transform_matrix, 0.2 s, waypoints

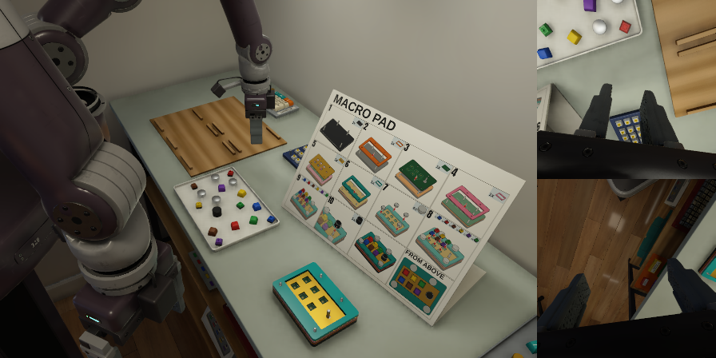R 327 -189 241, -1 0 -100, 30 95 0, 94. L 366 441 120, 0 -1 -100, -15 99 -1, 36. Base. Camera 500 -429 683, -9 77 -63, 99 11 -1
right matrix: -0.954 0.299 -0.010 0.327 0.299 0.954 0.001 -0.189 0.010 -0.002 -1.000 0.241; gripper: 0.094
left matrix: -0.989 -0.148 -0.004 0.366 -0.148 0.989 -0.007 0.441 0.005 -0.006 -1.000 0.120; gripper: 0.036
base: 0.000 0.000 0.000

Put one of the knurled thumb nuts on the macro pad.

right matrix: -0.954 0.300 -0.010 0.327 0.300 0.954 0.001 -0.191 0.010 -0.002 -1.000 0.241
left matrix: -0.989 -0.148 -0.004 0.366 -0.148 0.989 -0.006 0.439 0.005 -0.005 -1.000 0.121
base: -0.004 0.009 0.043
